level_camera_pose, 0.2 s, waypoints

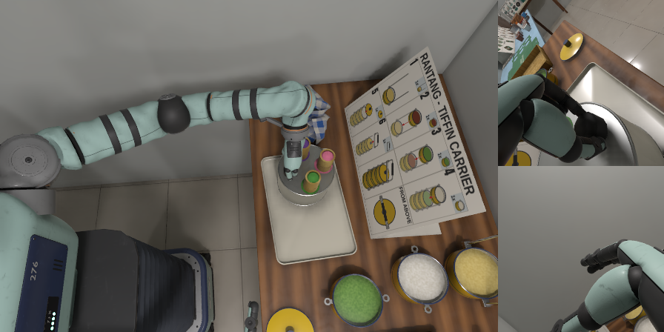R 20 438 -38, 46 -10 88, 88 -5 -47, 81, tips 13 -10 103, 18 89 104, 3 90 105. L 56 781 309, 1 100 0, -4 0 100, 16, tips 14 -19 105, 13 -58 105, 5 -37 53. Base. Camera 1707, -6 92 38, 100 7 0
R505610240546490588588495453081t500500500i500500500m500500500 L514695327501600500496500600016t500500500i500500500m500500500 B500500500

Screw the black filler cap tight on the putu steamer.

L514695327501600500520500598002t499497500i500503500
